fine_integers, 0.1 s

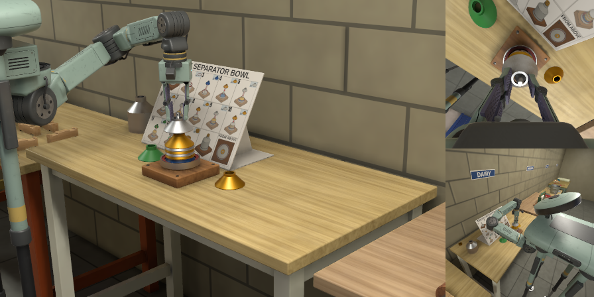R 550 -244 182, 0 0 -100, 71 -70 0, 31. Base. Camera -437 -1724 645, 58 75 -31, 79 -62 -3
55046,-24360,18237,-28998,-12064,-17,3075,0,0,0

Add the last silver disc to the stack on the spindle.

55046,-24360,16337,-29007,-12074,-10,1996,0,2,1
